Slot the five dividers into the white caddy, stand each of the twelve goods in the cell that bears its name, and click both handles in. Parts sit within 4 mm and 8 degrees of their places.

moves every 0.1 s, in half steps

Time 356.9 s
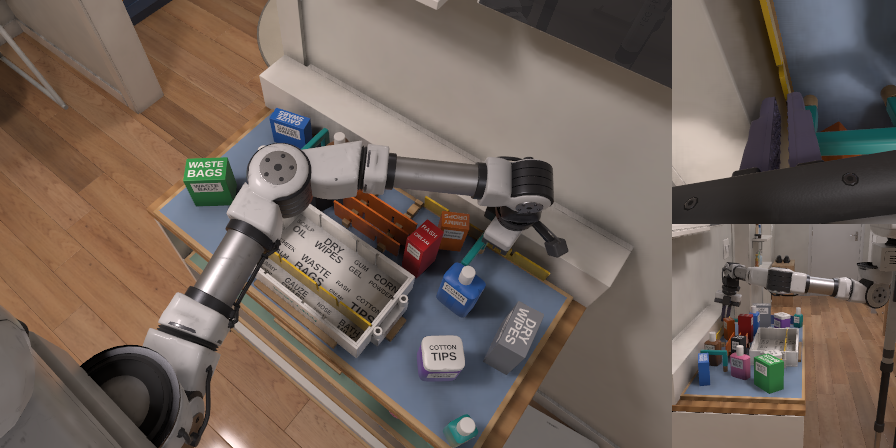C559 R578704365512598515437519425008e480646360

hold
R497500499503500497500
R496500495505500496500
R496502495
R499504498
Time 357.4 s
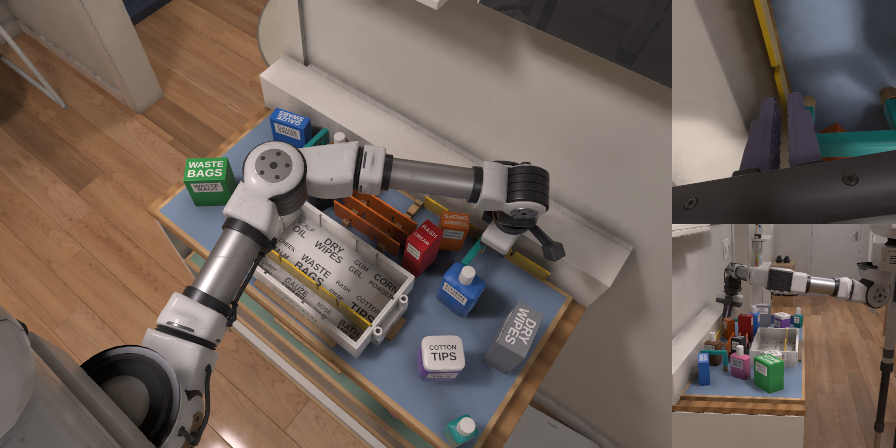C559 R577705365514598517438522425008e479645360

R501508502
R502512504
R503516503
R503518503
R503512501
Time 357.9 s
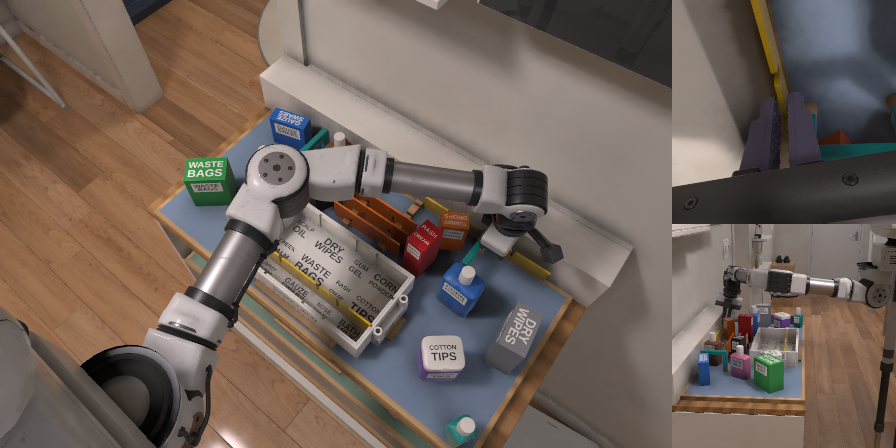C559 R578708365514598517438522425008e479647360

R501506502
hold
R500502500500500500492
hold
hold
hold
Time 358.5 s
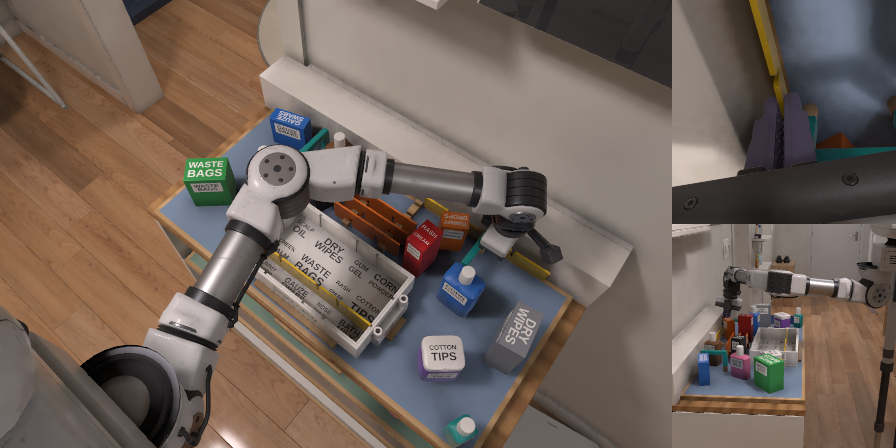C559 R578709365514598517438522425003e479647360

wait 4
R502496504
R502490506
R502474504
R502454499
R500420500
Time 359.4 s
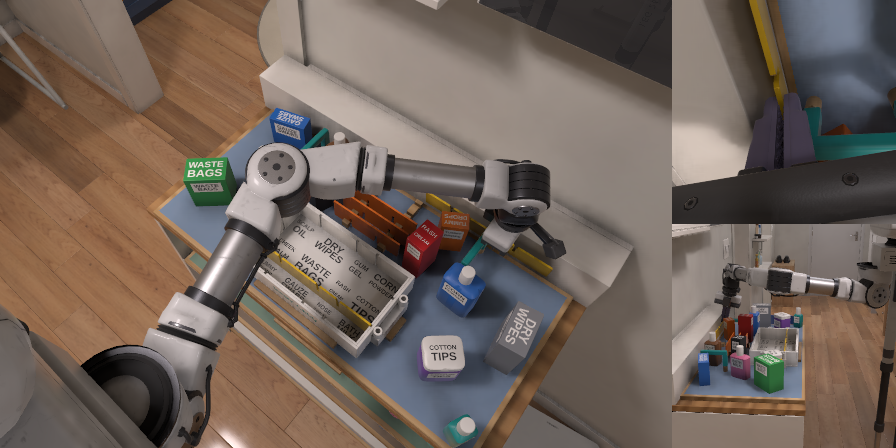C559 R578704366514598517438522425003e479645360

R497390499
R489372500
R477376497
R446402490497500503500
R414432482493500505500
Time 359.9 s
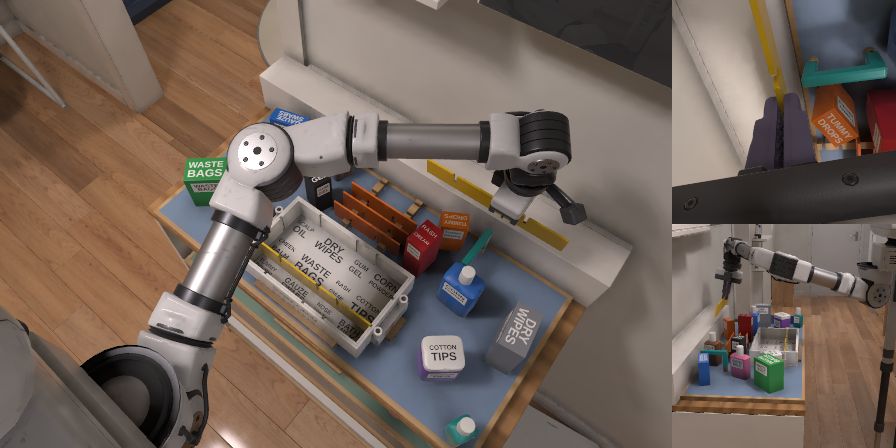C559 R573676365514598516437521425003e475632358

R387456478492500508500e405478522
R371470476490500508500
R362484476490500508500
R360494476489498509500
R362512476489500509500
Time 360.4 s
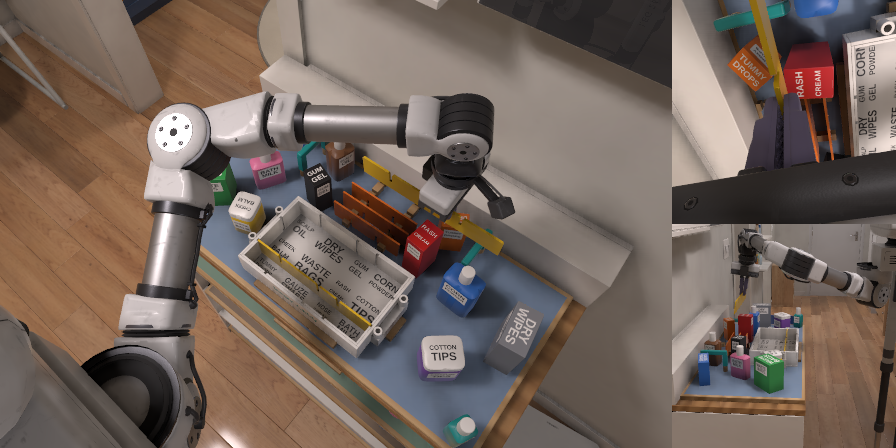C559 R542669359508599510437513424003e448627363

R368532475489500509500
R380562477490500508500
R394584480492500508500
R408592482494500507500
R422584485493500505500
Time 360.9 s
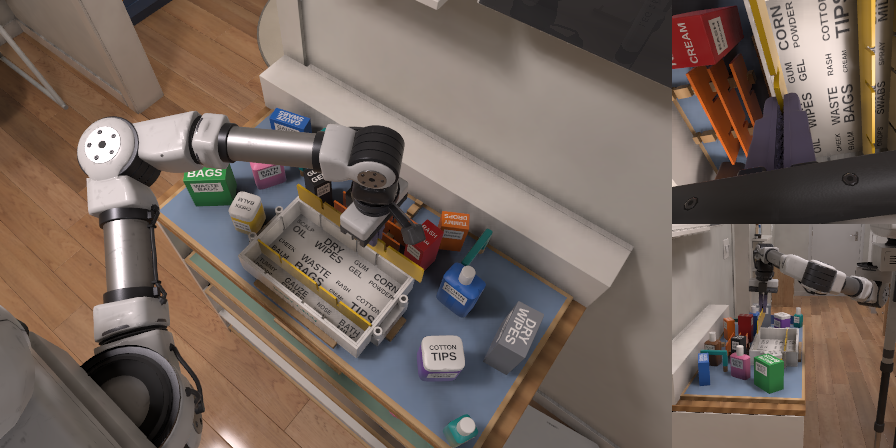C559 R513684354502600503436504423003e423635363

R443562489
R465540493496500502500
R483520496
hold
hold
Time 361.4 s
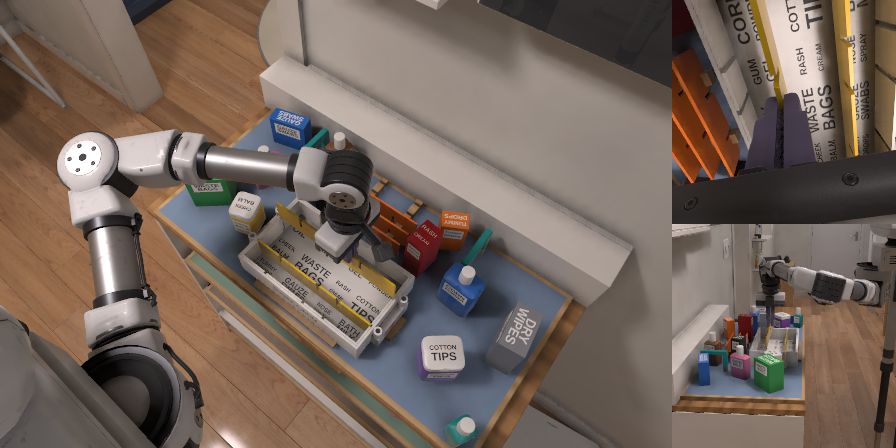C559 R505694353500600501436501423003e414641362

hold
R500502500
R500504500501500502500
R500508500
R502512499
R500512500
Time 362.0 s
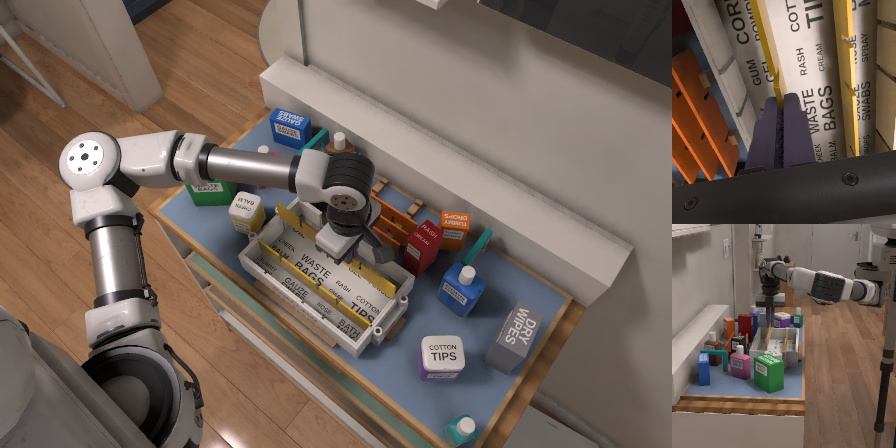C559 R505695353500600501436501423003e415641363

R500510500
hold
hold
hold
R500510500
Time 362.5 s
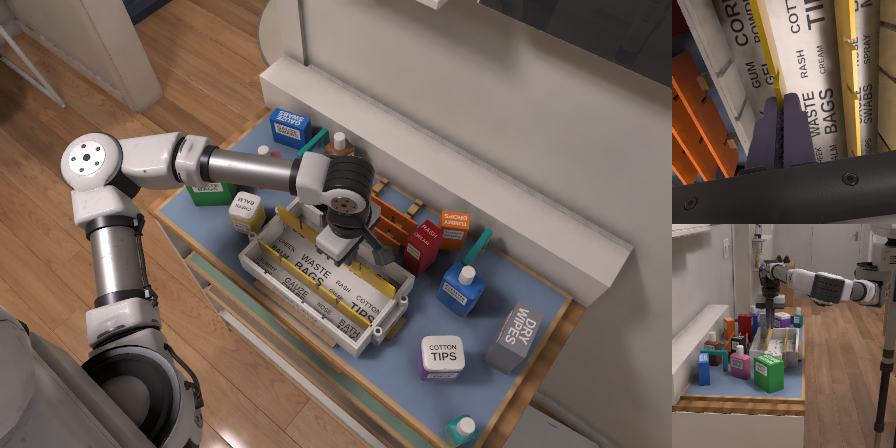C559 R505697353500600501436501423003e415642363

R500522500
R500536500
R500540500
R500538500
R500532500
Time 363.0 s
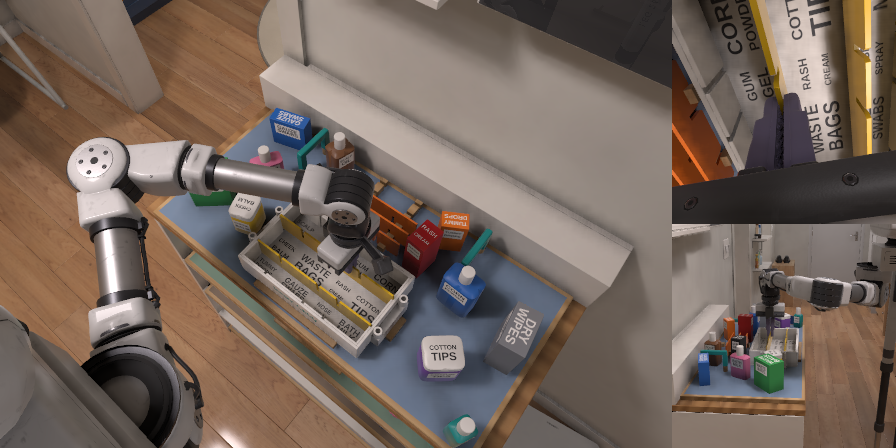C559 R505706353500600501436500423003e415645364

R500522500
R500512500500500500512
R500504500
hold
hold
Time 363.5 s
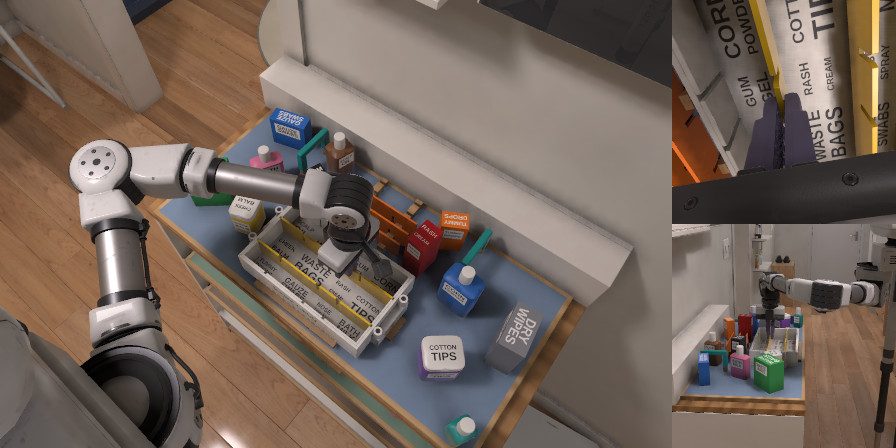C559 R505708353500600501436500423011e415647364

hold
hold
hold
hold
R500478500500500500504
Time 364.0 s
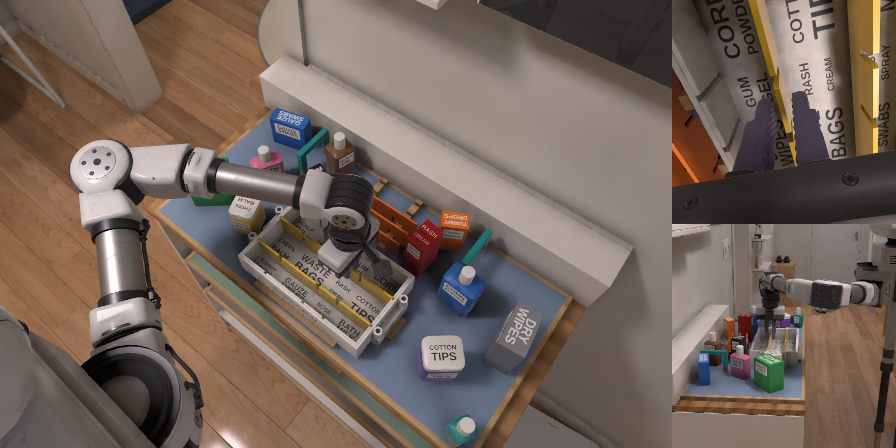C559 R505708353500600501436500423015e415647364

R499456503
R503436512
R509436527
R521460554
R529494579
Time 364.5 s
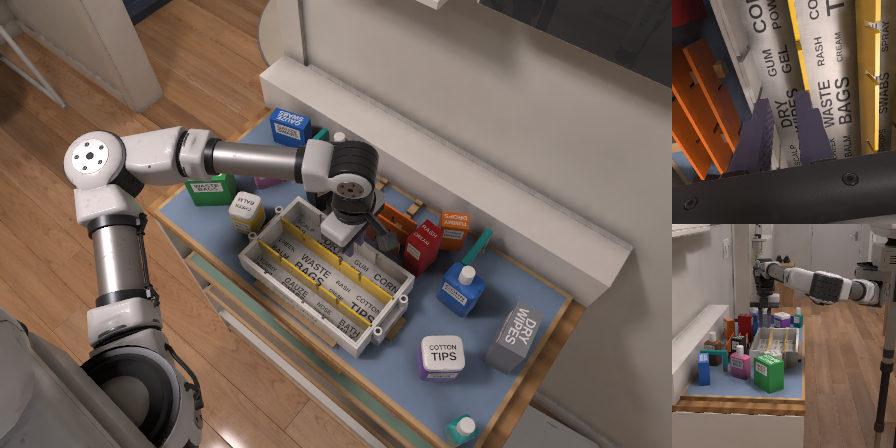C559 R508695360500600501436501423019e416641363

R532522591
R530532587
R523530566
R517522545
R509512522501500497500
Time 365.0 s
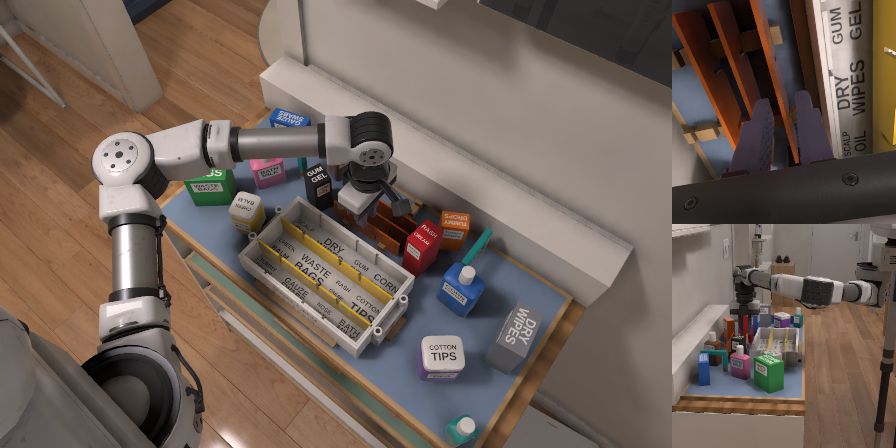C559 R514701377500600500436500423019e424645366

hold
hold
hold
hold
R500516500
R500530500
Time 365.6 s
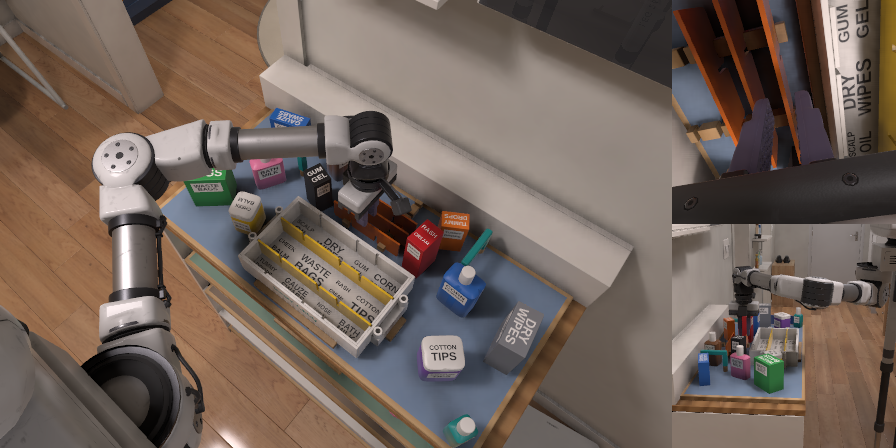C559 R514701378501600501436501423019e423646366

R500540500
R500536500e499524503
R500528500e503520503
R500516500500500500481e498512501
R500508500
